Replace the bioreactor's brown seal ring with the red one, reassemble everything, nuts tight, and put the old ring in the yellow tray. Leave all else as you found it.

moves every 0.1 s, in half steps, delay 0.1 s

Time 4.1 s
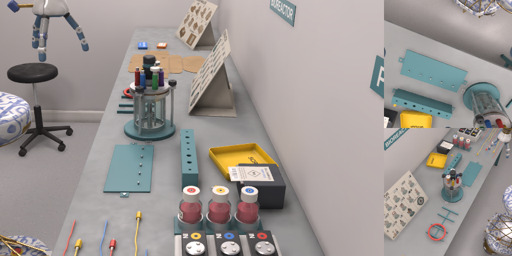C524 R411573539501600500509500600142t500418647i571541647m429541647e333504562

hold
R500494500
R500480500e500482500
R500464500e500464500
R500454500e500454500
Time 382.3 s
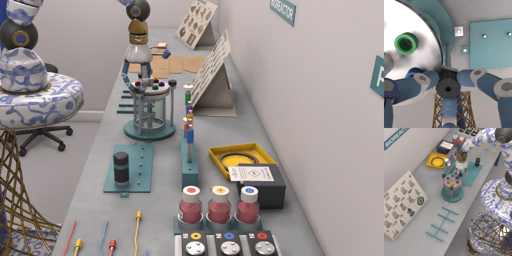C524 R462618594500600500448500415025t500479645i518510646m483512645e402499598

Rt500499500
Ri502501500m499501500
Rt500499500i502501500m498500500
R500496500500496500500t500499501i501501501m498499501
R500476500502478501500m498499501
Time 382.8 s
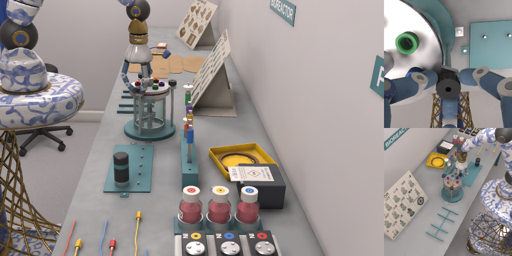C524 R462618594500600500450500414030t500477646i521511646m481513646e402499598

R499456502502454501500t500499501i500501500
R499442509500424500500
R500440519500400500500
R502446532499390502500
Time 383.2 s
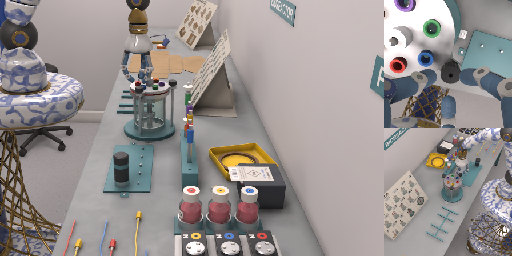C524 R462607596500600501499501400031t500477647i521512646m480512646e395496594

R499456544499388502500
R499468556502386501500
R500478563502386501500
R500486566502388501500
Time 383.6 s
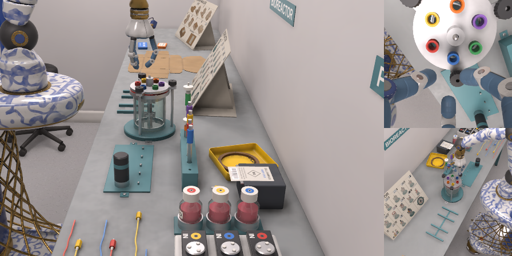C524 R461599607500600500574500432031t500477647i521512646m480512646e392495594

R499492567500388500500
R499498567500388500500
R498504566502386501500
R500518563501386503500
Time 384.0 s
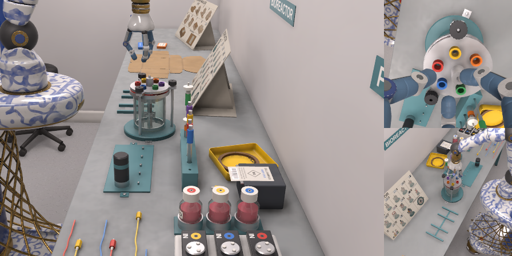C524 R461598621500600500600500509031t500476647i521512646m480512646e394496596

R499534553502388501500
R498548538502388501500
R498556522502390501500
R500554512502410501500
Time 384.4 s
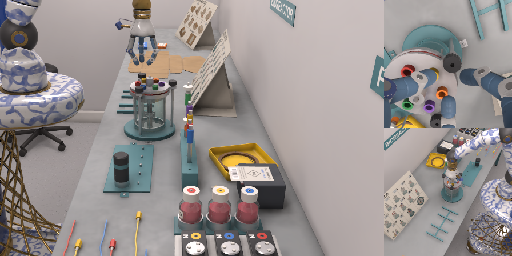C524 R460608630500600500561501579031t500476647i521512646m480512646e401499599

R500544504502434501500m499500500
R498526499501464498500
hold
R500500500
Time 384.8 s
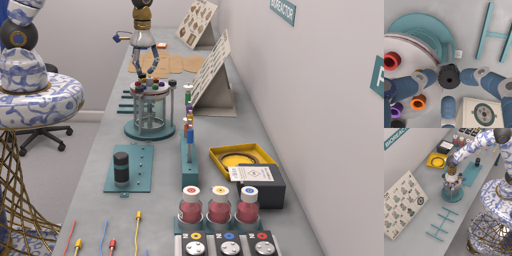C524 R460614630500600500534500594032t500476647i521512646m479512647e405501599

hold
R500500500500502500500
R497508501500512500500
R495514504500520500500
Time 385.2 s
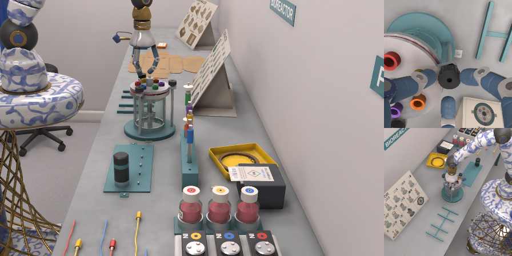C524 R460615631500600500537500593032t500476647i521512646m479512647e405501599

R496512502500516500500
hold
hold
R500498500
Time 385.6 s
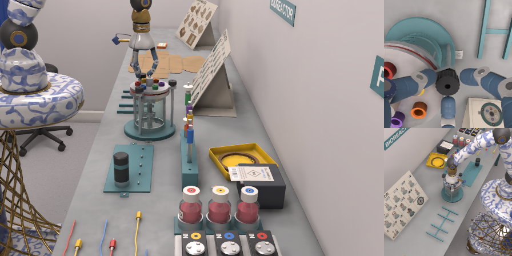C524 R460616631500600500544500590032t500476647i521512646m479512647e405501600

Rt500503500i498499500m502498500
R500502500t500505500i496498500m504497500
R500506500t500505500
R500506500t500502500i496498500m504498500
R502506501t500499500i496498500m505498500
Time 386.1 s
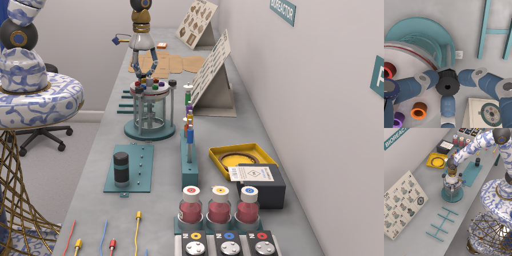C524 R460617631500600500544500590025t500480647i518510646m482510647e406501600

Rt500503499i498499499m503498499
R500502500500504500500t500510496i491495495m510495495
R500500500500522500500t500516493i485491491m516491491
R500500500500544500500t500517492i483490490m518490489
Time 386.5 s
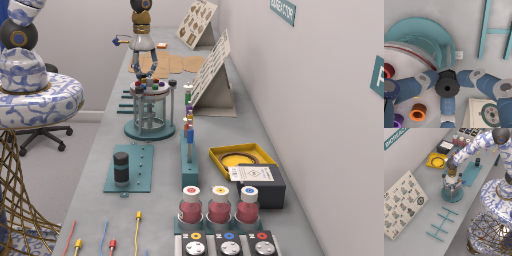C524 R460618631500600500546500589022t500481647i516510646m484509647e406502601

R500500500500568500500i483490490m517489489
R500500500500586500500m515488490
R499500502500594500500t500515493i481493490m514487491
R499500502500594500500
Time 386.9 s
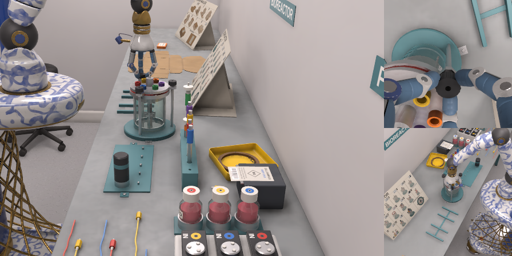C524 R460618631500600500585500553020t500482646i518507646m486511646e405502603

R499500502500578500500m513486491
R501498503498560499500
R501498503498534499500
R501500503501512498500i480495491m513485491
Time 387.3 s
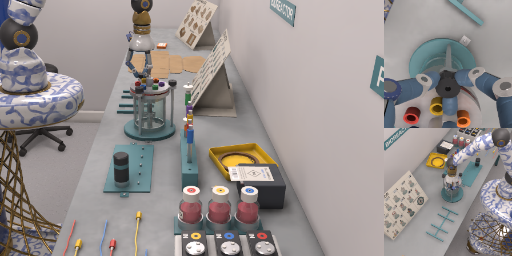C524 R460618631500600499600500504020t500481646i517507645m486511646e404502605

R500500500500500500500
Rm512484491
hold
hold
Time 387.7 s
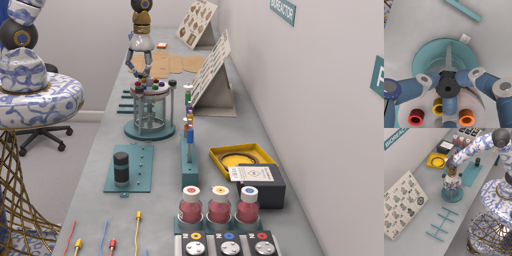C524 R460618631500600499600500503020t500482646i517507646m486510646e404502605

R500500500500500500500
Rt501517492i478494489m514482489
R500500500500504500500t501525486i469489480m524477480
R500500500500512500500t501527483i466487476m527476476
R500500500500522500500m527476476
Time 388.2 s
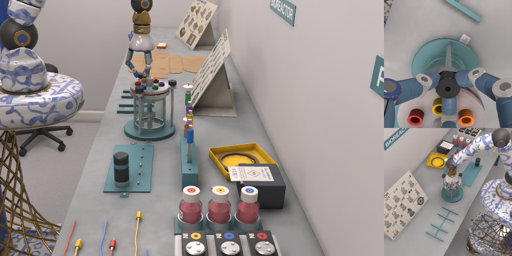C524 R460618631499600499600501502020t500482646i516508645m486510646e404502605

R500498500500532500500
R500498500500538500500t501527484m527475476
R500498500500540500500
R500498500498538499500
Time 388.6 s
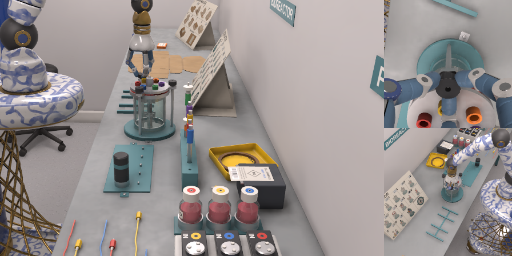C524 R460618631499600500598501479019t500482646i516508645m486510646e404502607

R500498500498538499500
R500498500500540500500
R500498500500540500500
R500498500500538500500t501527484i466488476m526474475
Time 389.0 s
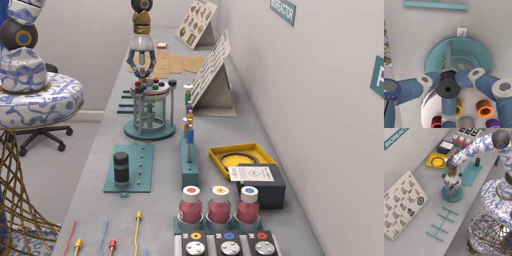C524 R460618631499600500588501453019t500482646i516508645m486510646e403502608

R500498500500538500500
R500498500500540500500
R500498500501540498500
R500498500499540497500
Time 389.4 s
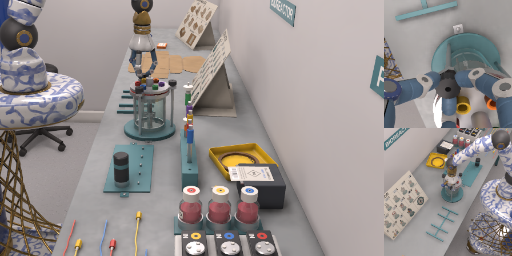C524 R460618631499600500572501430019t500482646i516508645m486510646e402502609

R500498500498538499500
R500498500500530500500
R500498500500520500500t501526484i465489476m525473475
R500498500500516500500
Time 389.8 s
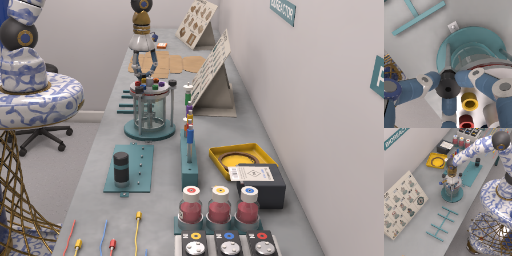C524 R460618631499600500554500416019t500482646i516508645m486510646e402502610

R500498500500516500500
R500500500500496500500
hold
hold
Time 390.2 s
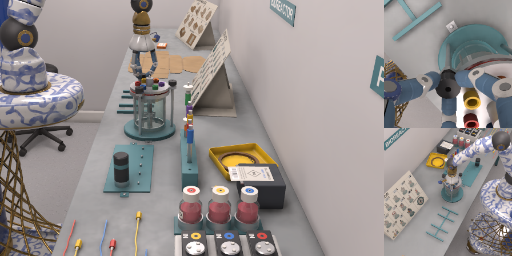C524 R460618631499600500553500415019t500482646i516508645m485509646e402502610

hold
hold
R500500500500504500500t501526484m525472475
R500500500500508500500
R500500500500514500500
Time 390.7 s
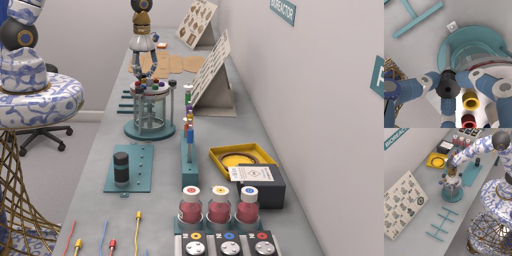C524 R460618631499600500551500414019t500482646i516508645m485509646e402502610

R500500500500520500500
R500498500500522500500
R500500500500494500500
hold
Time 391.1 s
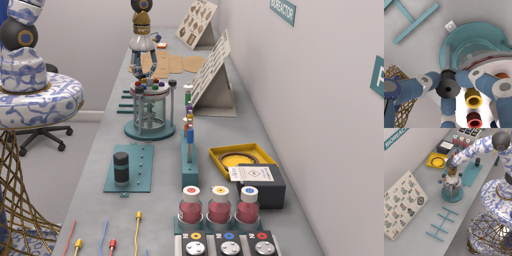C524 R460618631499600500546500411019t500482646i516508645m485509646e402502610

hold
hold
hold
R500500500500490500500t501518491i477490486m521483485
R500500500500476500500t500504498i494498497m505495497
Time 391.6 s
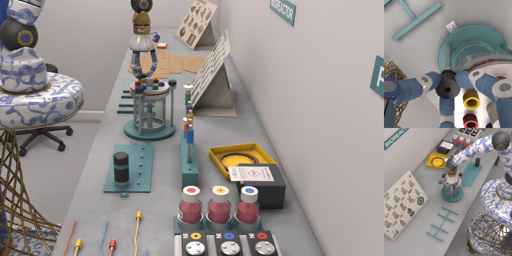C524 R460618631499600500552500414019t500482646i515509645m484508646e402502610

R500500500500474500500t500499500i501500500m500501500
R500500500500478500500t500499500i501500500m499501500
R498500499500484500500t500499500i502500500m499501500
R498500499500490500500t500498500i502500500m499501500
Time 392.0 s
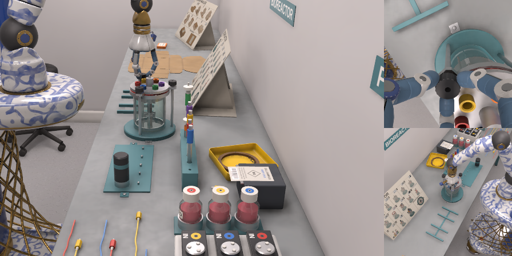C524 R460618631500600500565500424025t500480646i517511646m482509646e402502609

Rt500497500i503501500m498501500
hold
Rt500499500m499501500
Rt500499500m499502500
R500496500500498500500
R503476499500484500500
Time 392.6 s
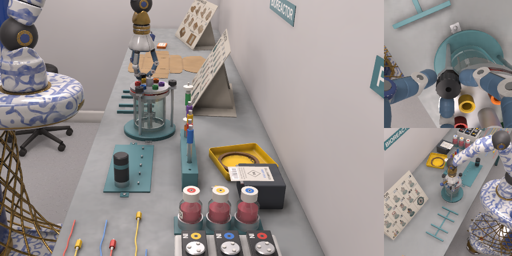C524 R459618631500600500567500425030t500477646i520512646m480511646e402502609

R508454495500464500500
R526444483500434500500
R548446471499408502500
R566462460501396503500
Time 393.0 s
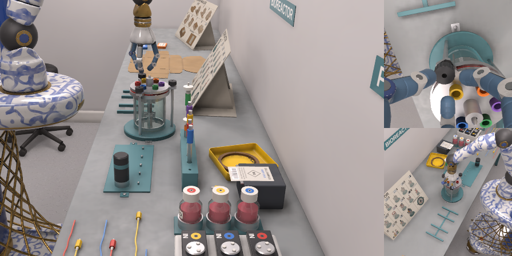C524 R463609629500600500589500454031t500476646i520512646m479512646e401500604

R575482452502394501500i501500500
R579500450500394500500
R575512452500394500500
R564528459500400500500
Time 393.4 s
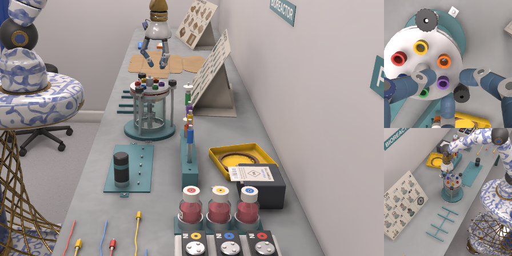C524 R479605619500600500596500529031t500476646i521511646m479512646e412505599

R547538468500412500500
R525538482501438498500
R509532493501464498500
R500518500500484500500
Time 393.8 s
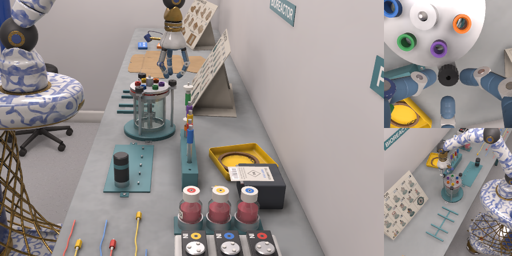C524 R488613613500600500566500575031t500476646i521512646m479512646e420509596

hold
R500500500
R500498500501500498500
R500500500
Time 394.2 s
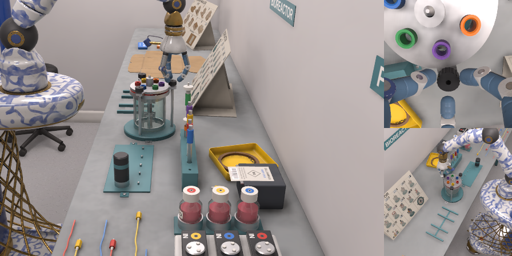C524 R488614613500600500563500578031t500476646i521512646m479512646e420510596

hold
hold
R500508500500506500500
R500514500500508500500
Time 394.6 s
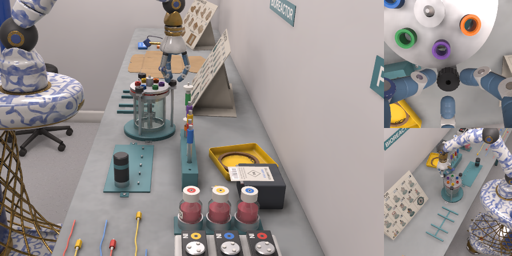C524 R488615613500600500564500577031t500476646i521512646m479512646e421510596

R500512500500506500500
hold
hold
hold
R502502501t500504500i497499500m504498500
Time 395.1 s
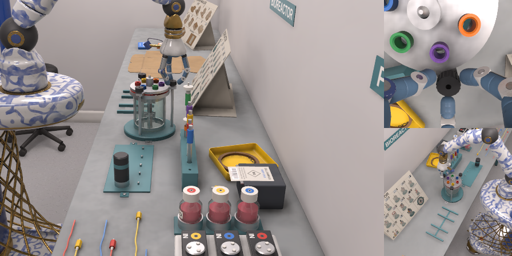C524 R488617613500600500566500575031t500476646i521512646m479512646e421510596

R502504501
R500506500t500504500m504498500
R500504500t500499500i497498500m504498500
Ri497498501m504498500
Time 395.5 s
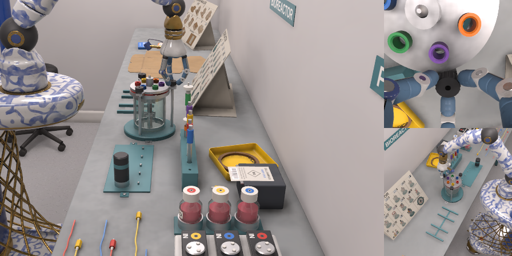C524 R488618613500600500566500575025t500479646i518511646m483510647e422511596

R500502500500504500500t500501500i501500500m501500500
R500502500500522500500t500507498i494497497m507496497
R500502500500544500500t500512495i487493492m513492492
R500500500500570500500t500515493i482490490m518489489
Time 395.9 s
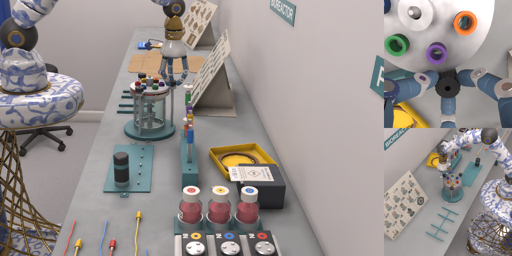C524 R488618613500600500577500564022t500480646i517509646m485509646e422511598

R500500500500586500500
R500498500500594500500
R500498500498592499500i483492491
R501500503498578499500
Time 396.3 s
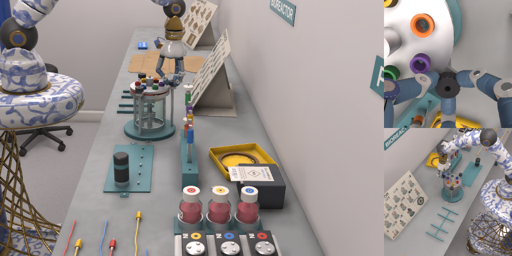C524 R488618613500600500600500504021t500481646i517509645m486509646e421511602

R501498503500560500500
R502498501500534500500
hold
hold
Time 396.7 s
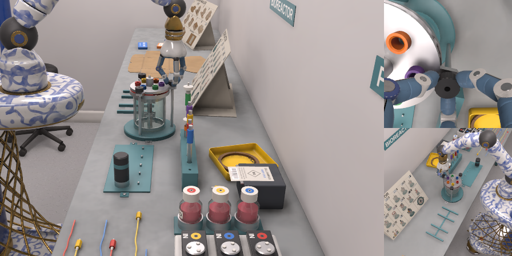C524 R488618613499600500597500475021t500481646i516509645m485509646e421512604

R501498503501500498500t500518491i481490489m520488487
R501498503501504498500t500526485i471485480m530482477
R502498501500510500500t500527484i470484478m531482475
R502498501500522500500
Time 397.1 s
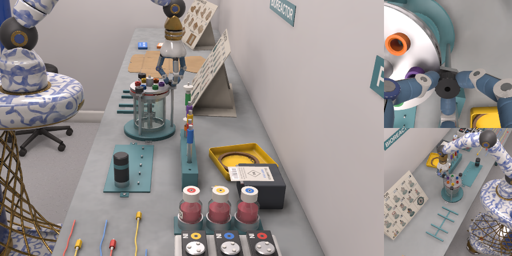C524 R488618613500600500596500471020t500481646i516509645m486509646e421512604

R502498501500532500500m531481475
R500498500501536498500
R502498501499538497500e495500516
R502498501498538499500
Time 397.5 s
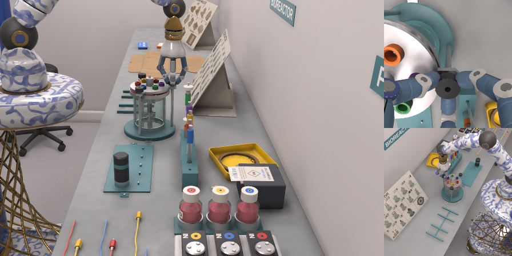C524 R488618613500600500585500448019t500482645i516509645m486509646e420512607

R502498501500538500500
R502498501500536500500
R502498501500538500500
R502498501500538500500
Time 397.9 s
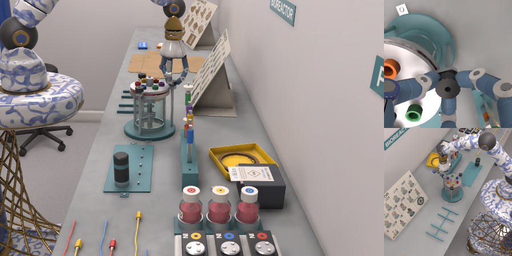C524 R488618613499600500568500426019t500482645i516508645m486509646e420512609

R502498501501538498500
R502498501499538497500
R502498501498538499500i469486478m530479475
R502498501500538500500
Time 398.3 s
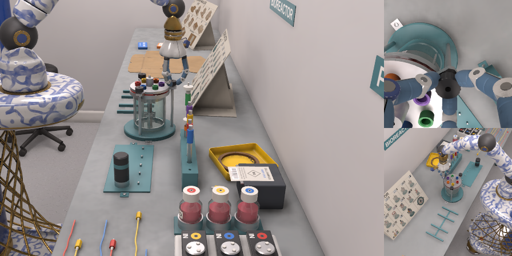C524 R488618613500600500545500411020t500482645i517508645m487510645e419513611

R502498501500538500500
R502498501500538500500
R502498501500538500500i467487478m528478475
R503498499501528498500
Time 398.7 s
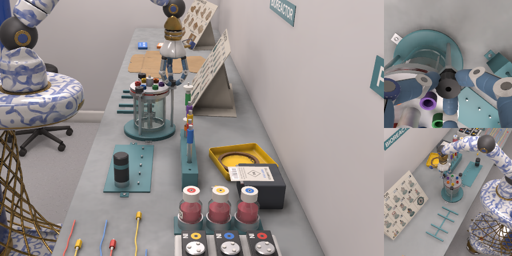C524 R488618614499600500519500402020t500482645i518507645m488511645e419513613

R503498499499518497500
R503498499498514499500i466488478m527476476
R504498500500514500500
R504498500500514500500i465489477
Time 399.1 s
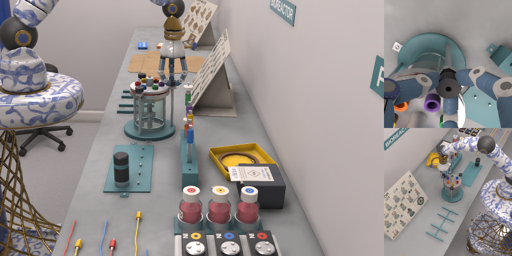C524 R488618614500600500508500400020t500482645i518507645m488511645e418513614

R503498499500514500500
R500500500500496500500i465490477m526475475
hold
hold
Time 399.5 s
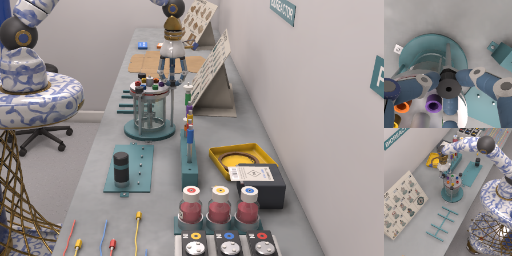C524 R488618614500600500507500400020t500482645i517508645m487510645e418513614

hold
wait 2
R500500500500504500500
R500500500500510500500
R500500500500516500500i465490477m526474475
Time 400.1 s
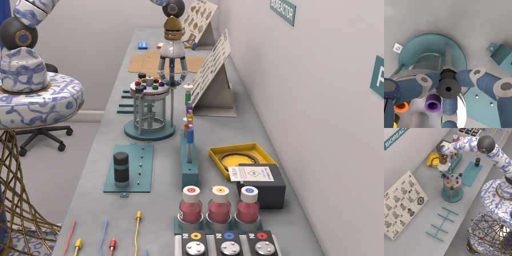C524 R488618614500600500506500400020t500482645i517508645m487510645e418513614

R500500500500520500500
R500500500500522500500
R502500501500524500500
R502500501500524500500i471482479
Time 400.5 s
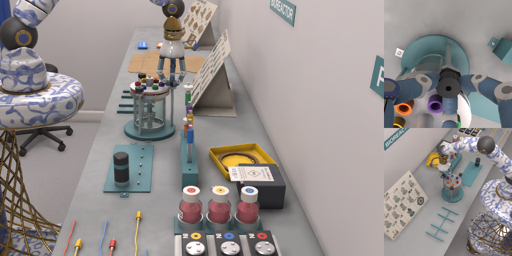C524 R487618614500600500493500400019t500482645i513514645m488510645e418514615

R502498501500524500500
R502498501500522500500i472481479
R500500500500496500500
Ri471481478m524474476
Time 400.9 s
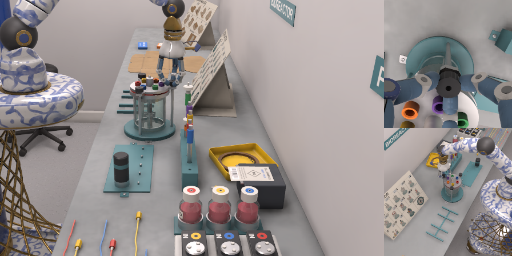C524 R487618614499600500480500402019t500482645i514513645m489510645e418514615

hold
hold
Ri473480479
hold
R502500501500508500500
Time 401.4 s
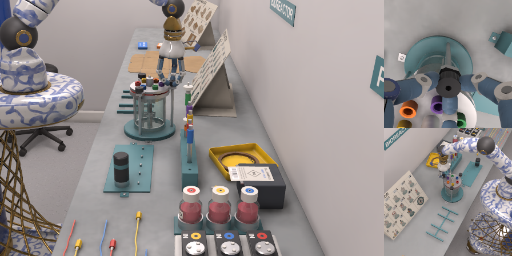C524 R487618614500600500486500401019t500482645i513513645m488509645e418514615

R502500501500514500500
R502500501500524500500t500527484i473479479m524475477
R502500501500534500500
R502500501500540500500
